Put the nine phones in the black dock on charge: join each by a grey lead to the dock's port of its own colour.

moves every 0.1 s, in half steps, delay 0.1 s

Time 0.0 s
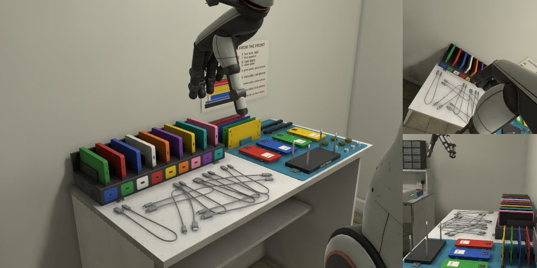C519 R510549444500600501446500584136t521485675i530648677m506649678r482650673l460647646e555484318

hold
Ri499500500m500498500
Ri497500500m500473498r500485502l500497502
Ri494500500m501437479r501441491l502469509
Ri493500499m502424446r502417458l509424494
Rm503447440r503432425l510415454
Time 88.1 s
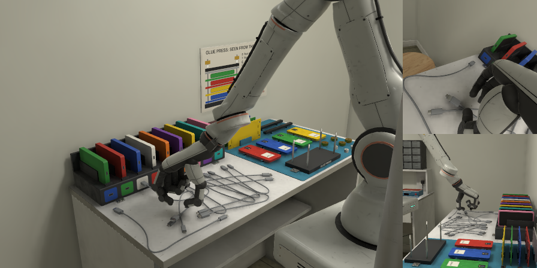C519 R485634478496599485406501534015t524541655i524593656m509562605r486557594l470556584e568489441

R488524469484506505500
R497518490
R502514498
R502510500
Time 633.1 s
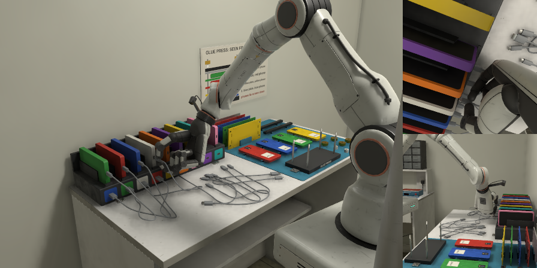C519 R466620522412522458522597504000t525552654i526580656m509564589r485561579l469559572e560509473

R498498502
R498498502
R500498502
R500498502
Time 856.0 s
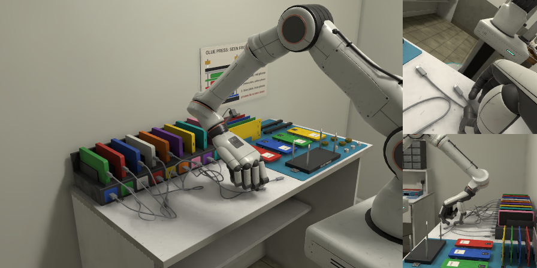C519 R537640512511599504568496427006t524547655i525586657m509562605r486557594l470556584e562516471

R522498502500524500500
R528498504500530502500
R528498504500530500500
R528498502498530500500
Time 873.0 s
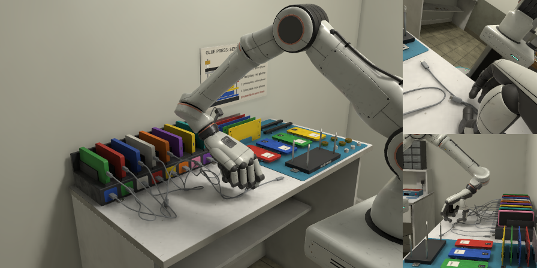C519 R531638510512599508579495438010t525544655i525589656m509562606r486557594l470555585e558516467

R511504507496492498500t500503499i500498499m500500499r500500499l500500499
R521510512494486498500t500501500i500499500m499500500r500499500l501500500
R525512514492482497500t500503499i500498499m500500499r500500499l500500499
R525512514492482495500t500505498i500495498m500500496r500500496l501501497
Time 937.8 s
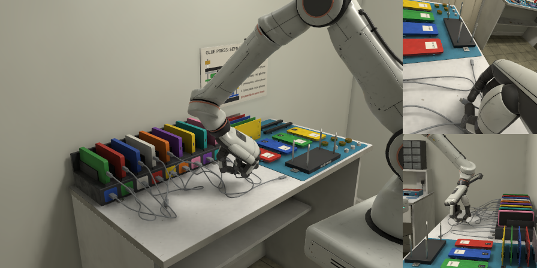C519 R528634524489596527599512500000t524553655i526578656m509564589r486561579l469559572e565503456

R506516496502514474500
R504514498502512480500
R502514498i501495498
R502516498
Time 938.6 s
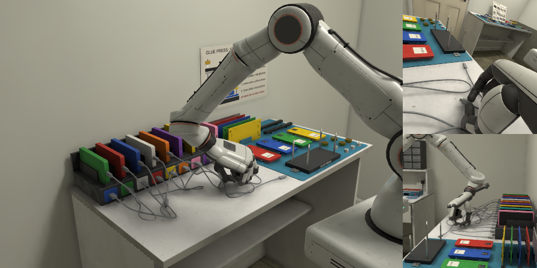C519 R530640524512595528599491489000t524553655i526578656m509564589r486561579l469559572e554516461

hold
hold
hold
R504498500
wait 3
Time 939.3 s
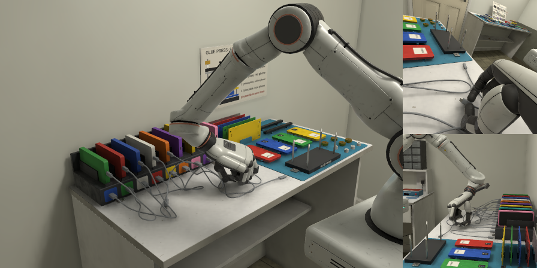C519 R530640524512595528599491489000t524553655i526578656m509564589r486561579l469559572e554516461

R508504501502502498500i501496498
R512508501504502496500t501506498
R514510499504500494500t501505498i500497499
R512506497504498496500
R508506499
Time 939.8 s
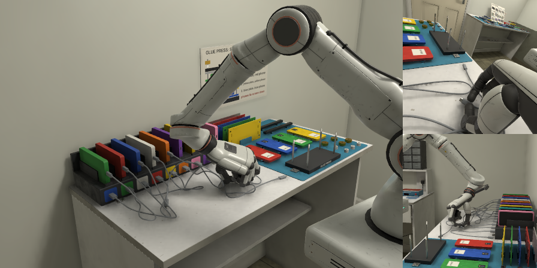C519 R532641524514594530599489488000t524553655i526578656m509564589r486561579l469559572e553517461

R504504500
Rm500500501r500500501
Rl500500501
R502500500500500498500
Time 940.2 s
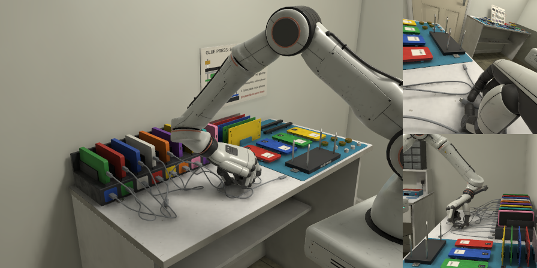C519 R533642524515594531599488489000t524553655i526578656m509564589r486561580l469559572e553517461

Rm500500501l501500501
hold
Rt501503498i501498499
Rt500501500i500499500l499500500
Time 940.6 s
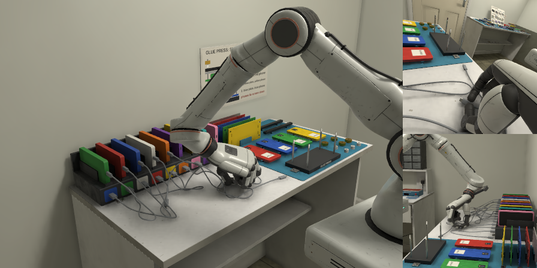C519 R533642524516594531599487489000t524553655i526578656m509564590r486561581l469559573e552517461

R504502498504500502500t500499500i500501500m500500499
R502502498508500503500t500498500
R500500498510500503500t500498500i500502500
R500500498512500503500t500498500l501500500
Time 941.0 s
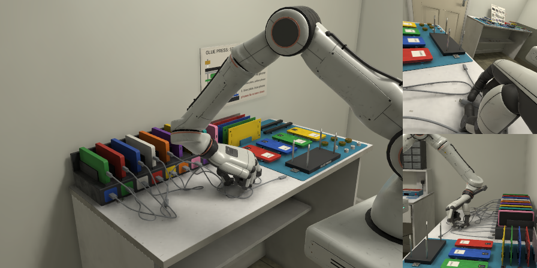C519 R533642524514593535599489488000t524552655i526579656m509564590r486561581l468559573e553517461

R500502498512498503500
R500500500510498505500i500501500
R500500500506500504500t499498501i499501500
R500500500504500502500
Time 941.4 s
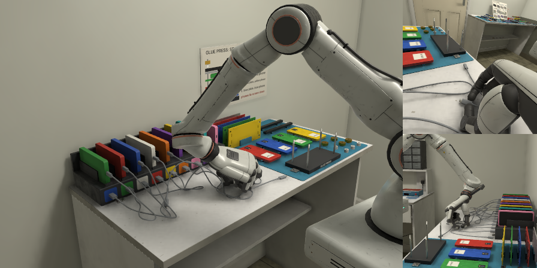C519 R532643525512590542599493488000t524551654i526581656m509564590r486561581l468559573e552516459

Rt499498501
hold
Rt499497501
Rt500502501i500498501m499498516r500496513l502496511
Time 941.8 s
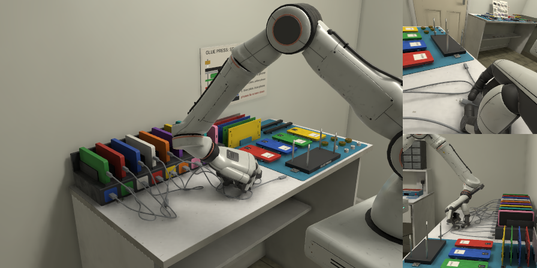C519 R532643525511590543599493488000t524551654i526582656m509564590r486561581l468559573e553516459

R504500500500494506500t500505500i500496500
R504500502499490510500i500495500l501498509
R506502500499492508500t500501499i500497498m500501503
Rt500503498i501495497m500501498r500501498l500501498
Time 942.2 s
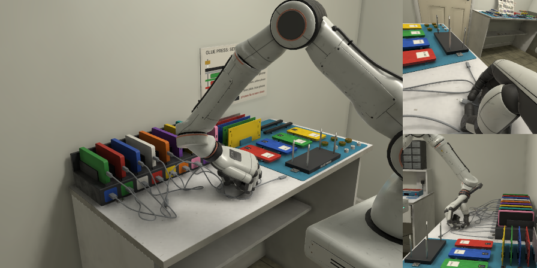C519 R532643525505590543600498493000t524553655i525581658m509561605r486557593l470555584e554513458

R502500500t500504498i501494497m500500495r500500496l501500496
R502500500t500505498r500500496l501501496
Rt501506498i501494497m500500495r500500496l501501496
Ri501493497m500500496r500500496l501501497
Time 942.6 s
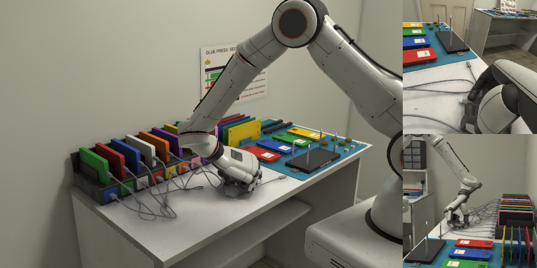C519 R532643525504590543600499494000t524553654i526580657m509561600r486557589l470556580e555512457

Rt501507497i501493496m500500496r500501496l500501497
Ri502492496m500500496r500501496l500501497
Rm500500496r500501496l500501497
Rm500500496r500501496l500501497
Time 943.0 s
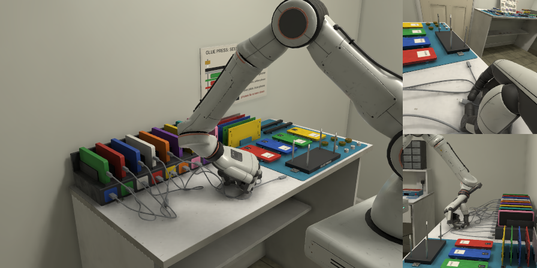C519 R532643525504590543600499494000t524553654i526580657m509562594r486558584l470558576e555512457

Rm500501497l500501497
Ri501492496m500501497r499502498
R502496500498500498500t501510496i501490495m500502498r499502498
R502492500494500496500l500501499
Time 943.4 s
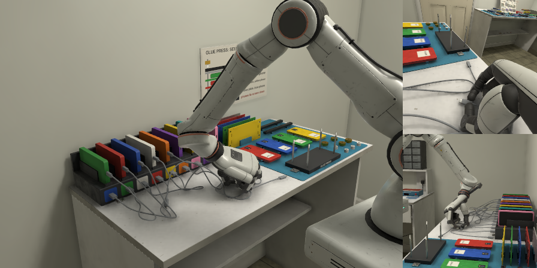C519 R532643525504590543600498494000t524553654i526580657m509563590r486559581l469559573e555512457

R502488500491500493500t501508496m500501499r500502499
R502488500489502491500t501509496
R502490500489502487500t501508496i501493497r500501499
R502494500491500485500i501494497
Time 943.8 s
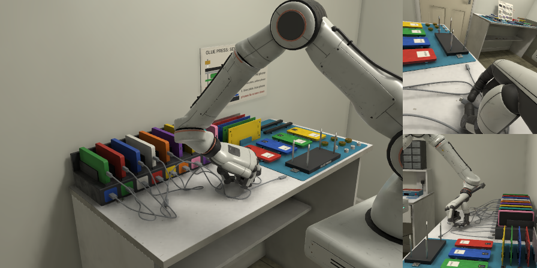C519 R532641525510593536599492493000t525553655i526578656m509564589r486561580l469560572e555513459

R500496500495500488500i502493496
R500498500499500490500t501510495i502492496
Rt501508496i501494497
R502500498502500498500t500505497i500497498
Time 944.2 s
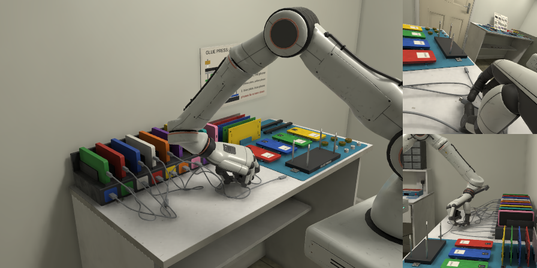C519 R532640525518593533598483494000t525553655i527578656m509564589r486561579l469560572e552518460

Rt500504498i500497499
hold
hold
hold
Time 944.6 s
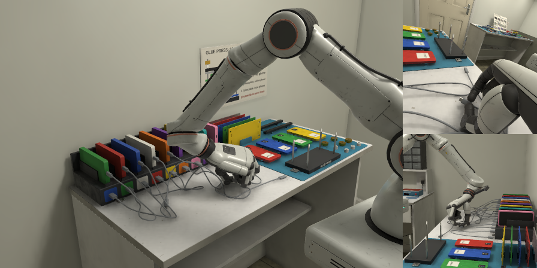C519 R532641525518592534598483494000t524553655i526578656m509564589r486561579l469560572e551518460

hold
R510492505500502500500
R519490510i500498499
R523492512498504500500t500504497m500500501r500500501l501499501
R523496510m500500502r500499502l501499502
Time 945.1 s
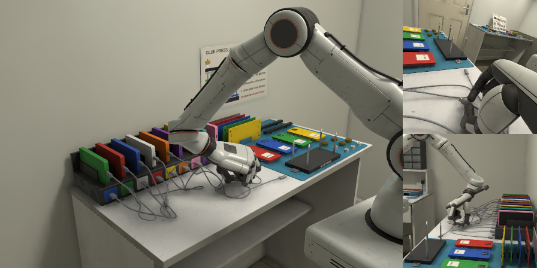C519 R534640526519592533598483493000t524553655i526578656m509564589r486561579l469560572e552517461

R521498512500502498500t500503498i500499500m500499503r500499502
R521500510500502496500t501503498m500499503r500499502l501499502
R521502510500502496500m500499503r500499502l501499502
R519506508500502496500t501502499m500500503l501499502
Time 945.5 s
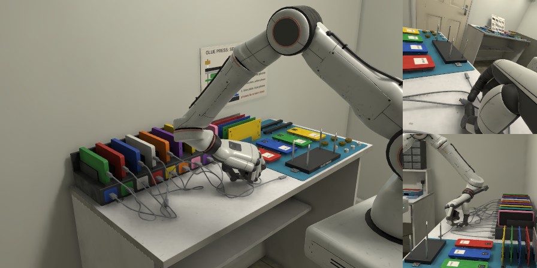C519 R538639528521592532598481491000t524553655i526579656m509563592r486560582l469559574e554517462

R514504505500500496500r500500502
Rm500500502l500500501
Rl500500501
Rr499499501
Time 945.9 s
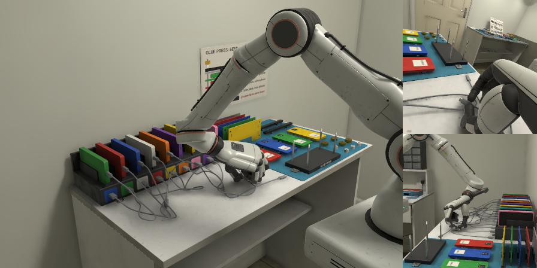C519 R541640529523592532597479491000t524553655i526579656m509562595r486560584l469558576e554518464

Rm500500501
R498500496502500500500l501500501
R496502494504500498500
R498502496504500498500
R500504498504498498500
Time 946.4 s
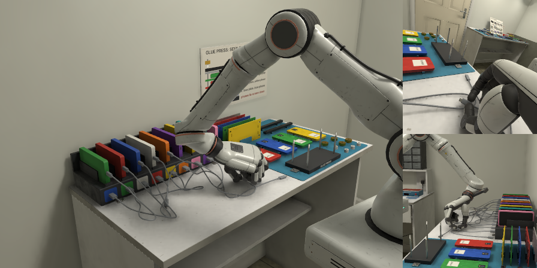C519 R540641529524591533597478490000t524553655i526579656m509562596r485559585l469557577e553519463

hold
hold
hold
Rt500501499
R504500500500502502500t500501500i500499500
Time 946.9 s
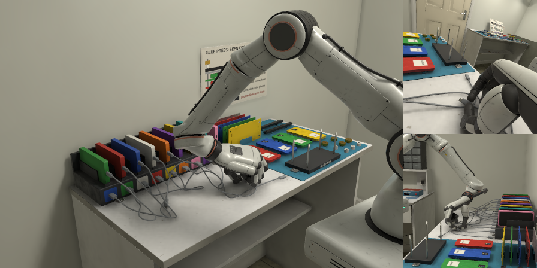C519 R540641529524590535597478491000t524553655i526579656m509562596r485559585l470557577e552519463

R504500502502502506500t500499500i500501500l500500501
R504500502503500508500i500502500l500500501
R504502498505498512500t500498500i500502500l501500500
R502504498507498515500t500498500i500502500l501500499
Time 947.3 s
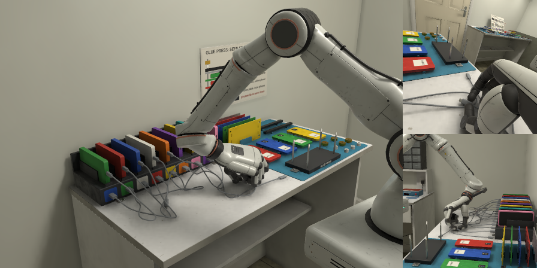C519 R540642529520591537598482490000t524552655i526581657m509562596r485559586l469557578e553518463

R502502498509500513500t500498500
R502500500507500511500
R502500498505500508500
R502498498504500506500i499500500
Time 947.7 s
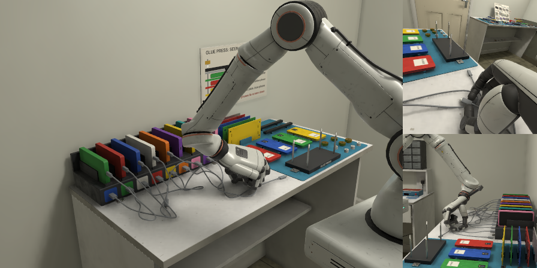C519 R539643529512590542599492490001t524550654i526582657m509562596r485558585l469557577e556514461

hold
hold
hold
hold
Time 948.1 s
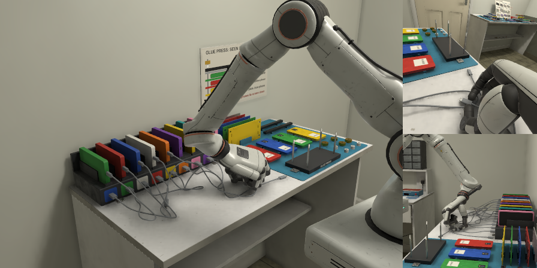C519 R539642529510590543599494490002t524550655i525582657m509562596r485558585l469557577e556513460

hold
R504498500493508507500
R504498502487516515500
R504496504482516519500
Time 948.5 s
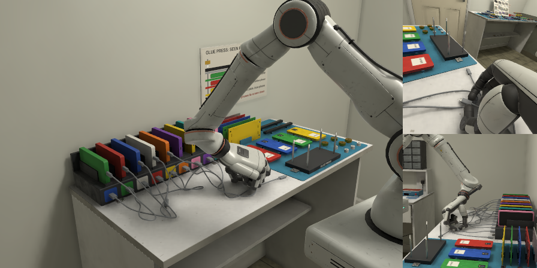C519 R539643529509591540599497486002t524550655i525582657m509562596r485558585l469557577e557513461

R502494502484512519500
R502494500491506511500t500501500
Rm500500502r500500502l500500502
Rm500500503r500498504l501498503
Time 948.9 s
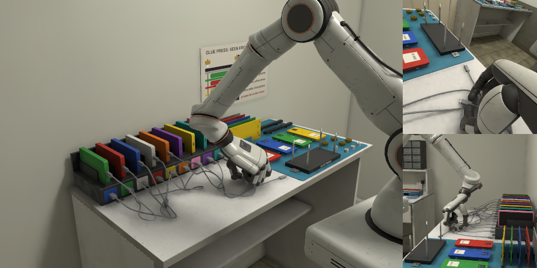C519 R539642529502595531597505478001t524550655i525582657m509562596r485558585l469557577e562510463

Rm500501505r501498504l501498505
Rt500503500i500497500m500500508r500499507l501499506
Rt500505500i501495500
Ri501495500
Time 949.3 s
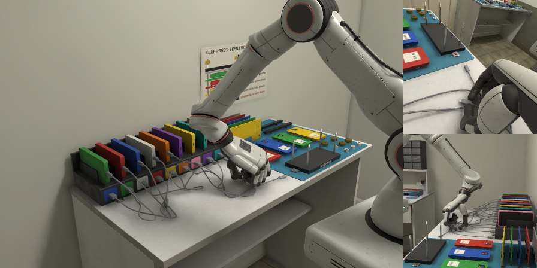C519 R539642529502595531598505478000t524552655i526582657m509562603r486557592l470555584e562510463

Rt500501499i500498498m499500500r500501500l500500499
Rt501504497i501495496m500500496r500500496l501500496
Rt501507496i501493495
Ri501494497m500500495r500500496l501501496
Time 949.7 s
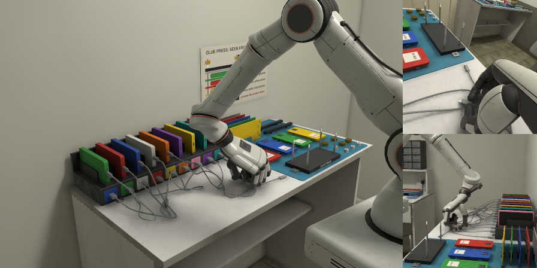C519 R539642529502595531598505479000t524552654i526580656m509562603r486557591l470556582e562510463

Ri501493497m500500495r500500496l501501496
Rt501507497r500500496
Rm500500496r500501496l501501497
Rm500500496r500501496l500501497
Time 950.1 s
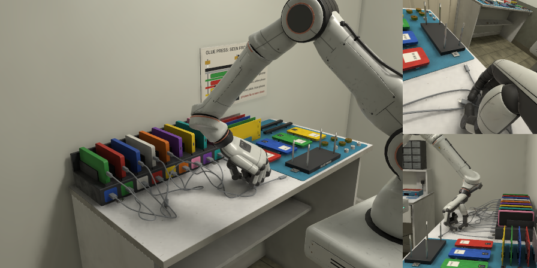C519 R539642529502595531598505479000t524552654i526580657m509562597r486557587l470557578e562510463

hold
Rm500500496r500501496l500501497
Rt501508496m500501496l500501497
R500490498498498496500t501509496i501492496r500501497
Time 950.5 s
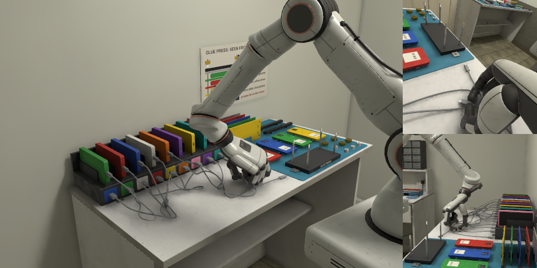C519 R539642529502595531598505479000t524552654i526580657m509562592r486558582l469558574e562510463

R496482496497496492500m500502498r499502498l500501499
R491484491497494488500m500501499
R485490489497492484500
R483496487499492482500r500502499
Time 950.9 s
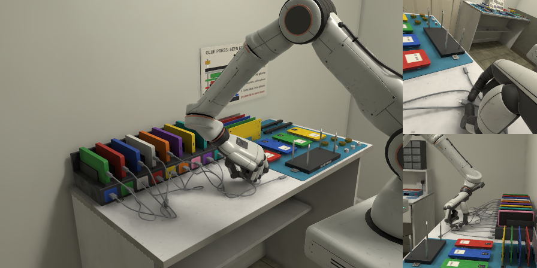C519 R538639528508595529598497482000t524553654i526580657m509564589r486560580l469559572e560511463

R481500486499492482500
R483504487497494482500
R483506487497494484500
R491504491
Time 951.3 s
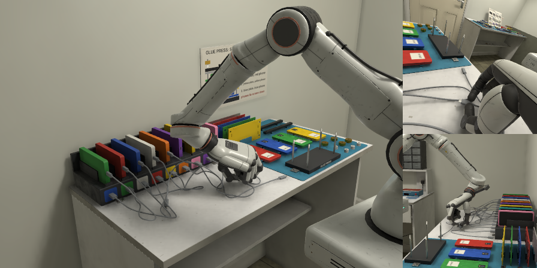C519 R534640525519594528598484488000t524553654i526580657m509564589r486561579l469559572e553517462

hold
R504498500502500500500
hold
R502500500500500500500
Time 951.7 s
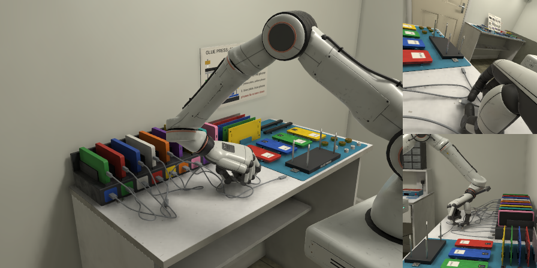C519 R533640524521593529598481489000t524553654i526580657m509564589r486561579l469559572e551519462

R504498504500502502500
R511496519499510508500
R517496535501518514500
R521498542501522514500
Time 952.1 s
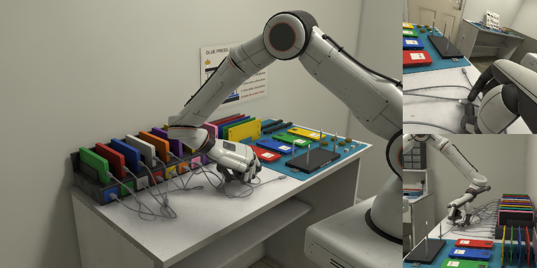C519 R534640527519594528597485484000t524553654i526580657m509564589r486561579l469559572e552519463

R519500538501520514500
R512502525501512510500
R509504513500506506500
R504506504
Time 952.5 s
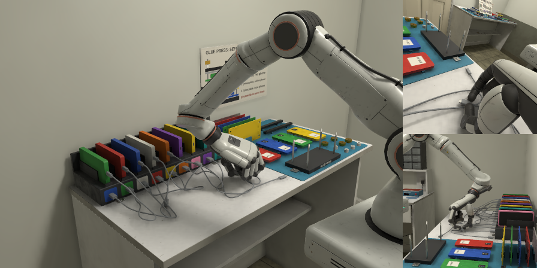C519 R537641534515595526596493472000t524553654i526580657m509564589r486561579l469559572e556520469

hold
R502500498
hold
hold
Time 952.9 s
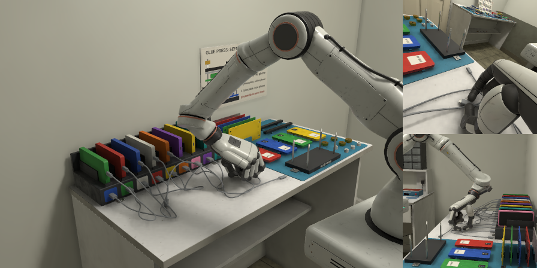C519 R537642534514596526596493472000t524553654i526580657m509564589r486561579l469559572e556520469

hold
R502500500t501505498i501496498
R502500500496500500500t500501500i500499500
R502500500492500501500t500499500i500501500
R502500500490500501500t500498500i500502500
R502502500486498501500t500497500i500502500
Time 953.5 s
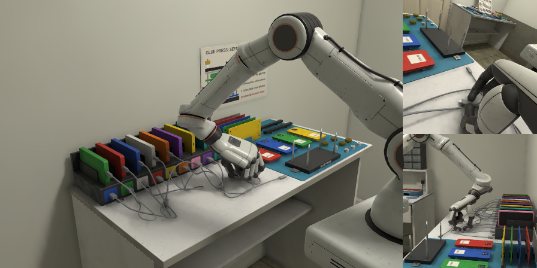C519 R537642534514596523596493472000t524552655i526581657m509564589r486561579l469559572e556521470

R502504500482498501500t500497500i500502500
R502504500484498501500
R502502500490498501500t500499500
R502500498494500502500i499501499m500499502r500499502l500499502
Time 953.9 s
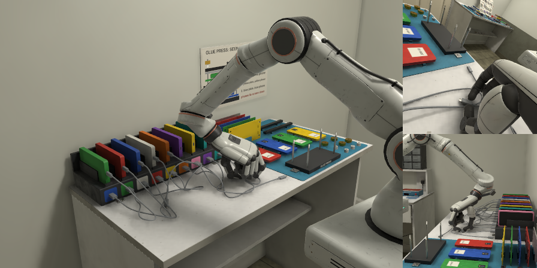C519 R537643534514598512596490474003t524549654i526584657m509564589r486561579l469559572e556523473

hold
Ri500501500
Rm500500501
hold
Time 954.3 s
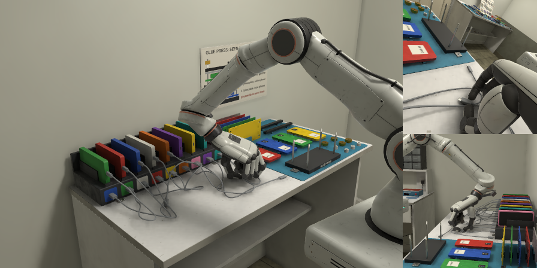C519 R537643534513599509596490474004t524549654i525585656m509563591r486560581l468559574e557524474

R504500500502494504500t500505501i501495500m499499514r500497513l502497510
R504500502503488514500
R506500500501488516500i500495500l501498508
Rt500500499i500498499r500500502
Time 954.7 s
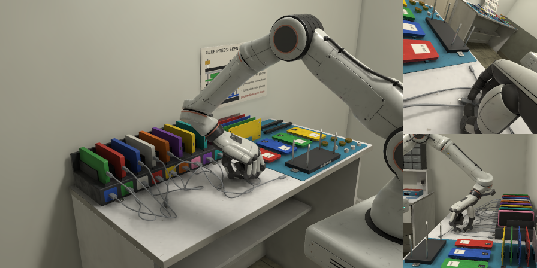C519 R537643534508599511597494478000t524552655i526582657m509562602r486557592l470556582e558520472

R502502500500498502500t501503498i501495497m500500498r500500497l500500498
Rt501506497i501493496m500500495r500500496l501501496
Rr500500496
Rm500500495r500500496l501501496
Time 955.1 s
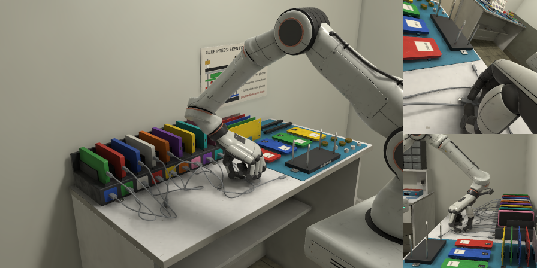C519 R537643534504599511598498482000t524552654i526581656m509562602r486557591l470556582e560518471

Rm500500496r500500496
Rm500500496r500500496l501501497
Rm500500496r500501496l500501497
R502498500m500500496r500501496l500501497
